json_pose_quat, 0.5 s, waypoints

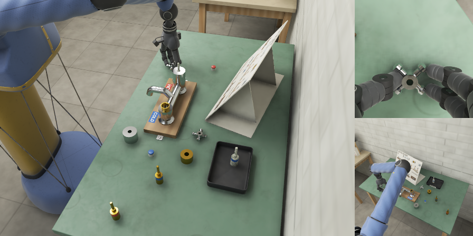R 688 182 23, 0 0 -100, -63 77 0, 32, tips 0 -27 177, 15 27 178, -15 28 178. Base. Camera 977 -978 894, -16 68 -72, 98 20 -3
{"arm": {"position": [0.688, 0.182, 0.023], "rotation": [0.002, -0.335, 0.942, 0.002], "gripper": 0.032, "thumb": [0.000, -0.027, 0.177], "index": [0.015, 0.027, 0.178], "middle": [-0.015, 0.028, 0.178]}, "base": [0.000, 0.000, 0.000]}

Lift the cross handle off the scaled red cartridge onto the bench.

{"arm": {"position": [0.691, 0.177, 0.067], "rotation": [0.002, -0.339, 0.941, 0.002], "gripper": 0.060, "thumb": [0.000, -0.043, 0.177], "index": [0.015, 0.041, 0.178], "middle": [-0.015, 0.042, 0.178]}}
